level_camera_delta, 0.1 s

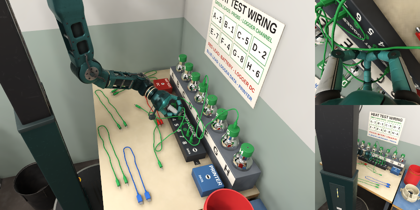R 111 722 778, 77 64 -5, -24 36 90, 0, tips 0 -10 138, 4 2 135, -9 5 138. Base. Camera 797, 1 65 76, 100 -1 0

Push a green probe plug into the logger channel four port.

R500501500500500500517t500522480i478487475m527485470 B500500500
